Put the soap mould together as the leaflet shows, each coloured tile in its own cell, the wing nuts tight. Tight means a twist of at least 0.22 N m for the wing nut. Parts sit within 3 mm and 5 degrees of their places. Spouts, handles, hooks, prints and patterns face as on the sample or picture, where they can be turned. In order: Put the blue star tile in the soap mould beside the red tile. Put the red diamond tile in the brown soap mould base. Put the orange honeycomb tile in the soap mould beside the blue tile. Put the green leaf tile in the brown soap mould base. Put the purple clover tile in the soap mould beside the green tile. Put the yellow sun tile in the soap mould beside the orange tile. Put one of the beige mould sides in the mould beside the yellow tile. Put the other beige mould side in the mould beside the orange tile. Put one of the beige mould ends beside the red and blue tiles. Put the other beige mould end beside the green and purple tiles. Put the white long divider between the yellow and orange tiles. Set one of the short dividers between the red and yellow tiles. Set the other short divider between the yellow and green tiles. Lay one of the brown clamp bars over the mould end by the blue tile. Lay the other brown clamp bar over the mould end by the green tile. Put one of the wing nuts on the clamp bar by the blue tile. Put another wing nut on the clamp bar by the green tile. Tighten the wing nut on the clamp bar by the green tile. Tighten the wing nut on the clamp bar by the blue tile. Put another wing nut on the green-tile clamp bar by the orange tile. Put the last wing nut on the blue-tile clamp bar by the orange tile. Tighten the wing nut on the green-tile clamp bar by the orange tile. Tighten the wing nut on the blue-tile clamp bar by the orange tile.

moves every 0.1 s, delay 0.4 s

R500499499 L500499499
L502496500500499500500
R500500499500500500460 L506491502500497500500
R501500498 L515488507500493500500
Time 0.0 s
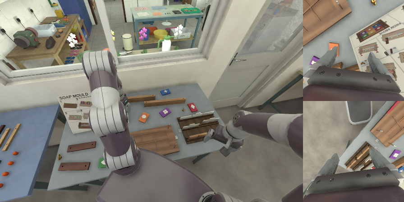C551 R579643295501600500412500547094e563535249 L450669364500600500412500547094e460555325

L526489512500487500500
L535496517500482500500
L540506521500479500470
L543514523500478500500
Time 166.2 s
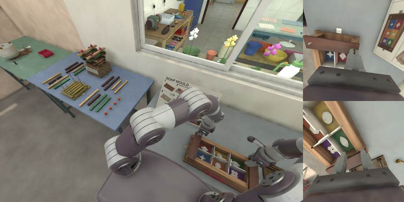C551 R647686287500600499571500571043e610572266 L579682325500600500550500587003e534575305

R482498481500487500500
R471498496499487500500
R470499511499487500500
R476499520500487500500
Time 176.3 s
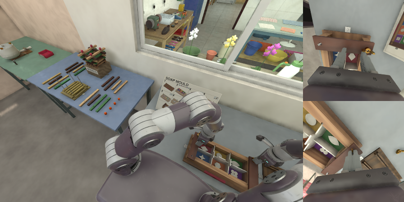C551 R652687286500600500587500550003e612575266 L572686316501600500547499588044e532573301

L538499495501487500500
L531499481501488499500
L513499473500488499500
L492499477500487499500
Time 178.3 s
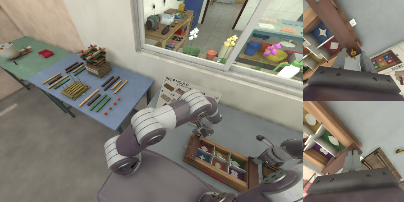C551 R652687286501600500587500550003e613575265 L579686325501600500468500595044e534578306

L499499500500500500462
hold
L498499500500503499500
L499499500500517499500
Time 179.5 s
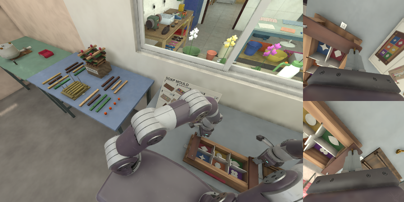C551 R652687286500600500587500550003e613574265 L579686325500600500531500595003e534578306

L499500501500525500500
L499500500500515500500
hold
hold
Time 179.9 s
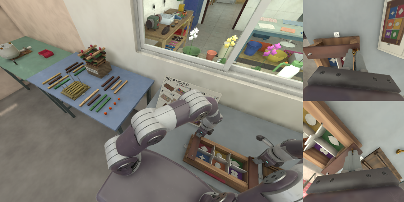C551 R652687286501600500587499550003e613575265 L579686325501600501577499564008e534578306

hold
L499500500500509500500
L499500500500516500500
L499500500500513500500
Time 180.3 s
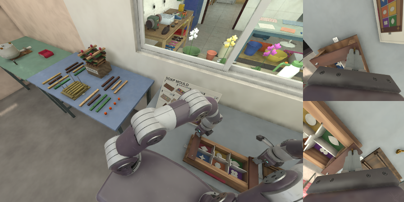C551 R652687286501600500587500550003e613575265 L579686325501600500587499550003e534578306

hold
hold
R499498501500500500515 L499500500500503500515
hold
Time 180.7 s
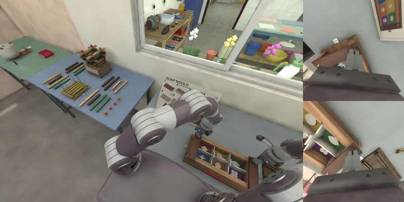C551 R652687286501600500587500550003e613575265 L579686325500600500592500540003e535578306

hold
hold
L498497499
R498494499 L497492500500499499500
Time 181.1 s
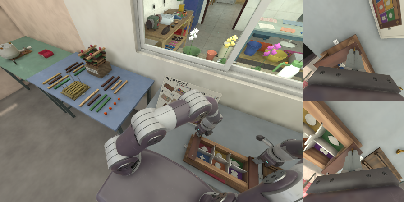C551 R652686286501600500587499550018e613575265 L579686325500600500593500538018e535579306

R498488499 L494486502500498500500
R499479500 L486477507500494500500
R499473500500500500504 L477469513500490500500
R498475499 L467467518500486500500
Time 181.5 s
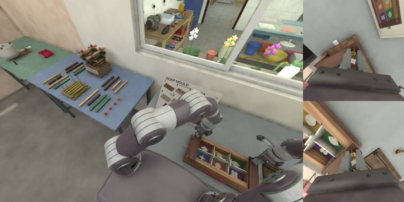C551 R652686286500600500587500550018e612574265 L579685325500600500593500536018e534577305

R498481499 L459470522500483500510
R499489499 L455473525500480501500
R499496500 L453474527499479501500
L453476527499479501500
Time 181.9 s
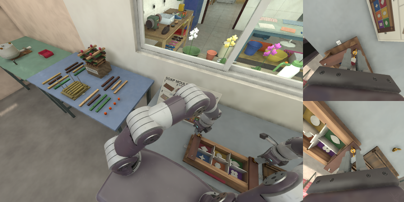C551 R652678286501600500587499550022e609568263 L572675329501600500589499546018e526567306

L452477527500479501500
L452477526500479501500
L452477526500479501500
L452477527500479501500
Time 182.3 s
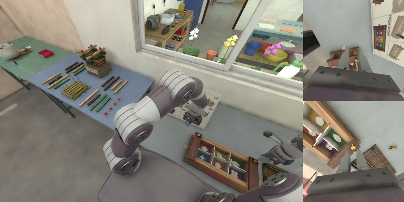C551 R652674286500600500587500550022e609567263 L555664339501600500573499569028e513557310

L452477527500479502500
L452477527500479502500
L452477527500479501500
L452477527500479501500
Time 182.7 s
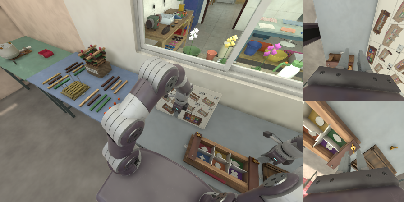C551 R652674286500600500587500550022e609567263 L536655350501600500549500587028e500550312

L453477527500479501500
L454478526500480501500
L458480524500481501500
L467485518500485501500
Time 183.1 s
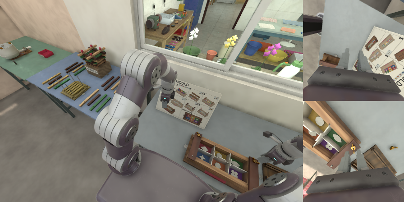C551 R652675286500600500587500550022e609567263 L517646361501600500521500598028e489546312

L478490512500490501500
L488495506
L495497502
hold
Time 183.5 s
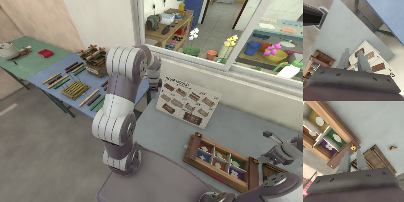C551 R652674286500600500587500550022e609567263 L499637371501600499494501600028e482545314

hold
hold
hold
hold
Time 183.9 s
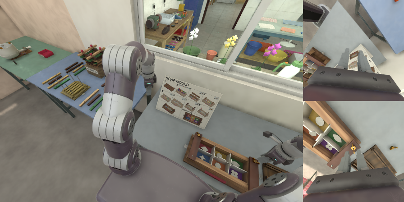C551 R652674286500600500587500550022e609567263 L495636374500600499488501599028e481545315

L500500499
hold
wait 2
B503500497
B511499488
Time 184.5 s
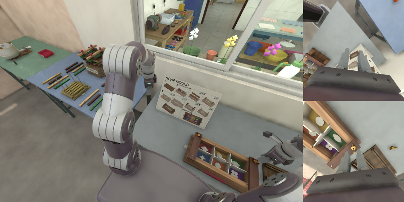C551 R652674286500600500587500550022e609567263 L495636374500600499488501599028e481545315

B523497474
B535496460
B545494449
B553493441
B558491434
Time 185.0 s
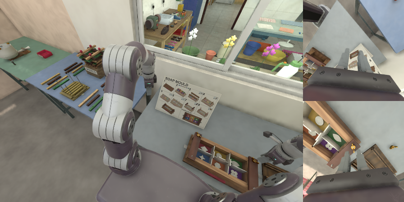C551 R653674287501600500587499550022e611567264 L496635374501600500488500599028e483545317

B560491431
B561491430
B558492433
B553492439
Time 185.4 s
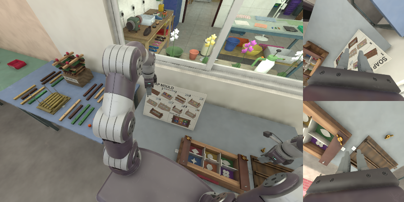C551 R653674286500600500587500550022e612567263 L496636374500600499488501599028e485545318

B545493448
B535495460
B523497473
B511499487
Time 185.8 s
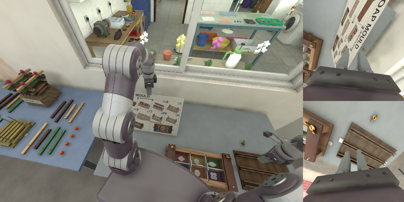C552 R652675285500600500587500550022e611567262 L495636373500600499488501599028e484545317

hold
hold
hold
hold
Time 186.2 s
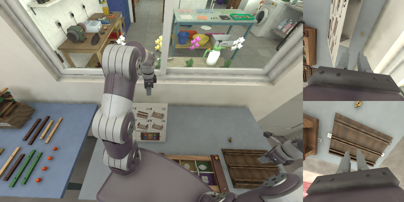C552 R652675285500600500587500550022e608566261 L494636373500600499488501599028e480545313

hold
hold
hold
hold
